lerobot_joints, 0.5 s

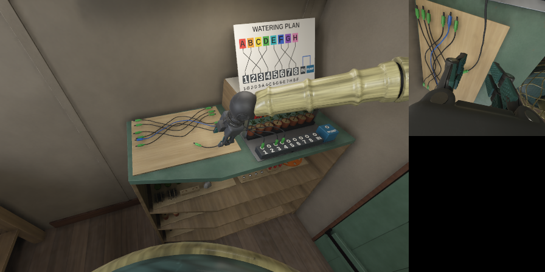R joints 114 29 62 119 79 50 154, 674 50 992, 32 26 -91, -80 -44 -41, 52. Torso joints 668. Base. Camera 130 16 1520, 70 14 -70, 20 -98 0
{"j1.pos": 113.5, "j2.pos": 29.0, "j3.pos": 61.8, "j4.pos": 119.2, "j5.pos": 79.5, "j6.pos": 50.2, "j7.pos": 154.3, "grip.pos": 46, "t1.pos": 667.8, "forward.pos": 0.0, "left.pos": 0.0, "turn_left.pos": 0.0}

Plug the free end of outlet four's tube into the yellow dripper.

{"j1.pos": 111.0, "j2.pos": 18.1, "j3.pos": 64.4, "j4.pos": 106.1, "j5.pos": 97.4, "j6.pos": 59.1, "j7.pos": 161.3, "grip.pos": 55, "t1.pos": 667.7, "forward.pos": 0.1, "left.pos": 0.0, "turn_left.pos": 0.0}
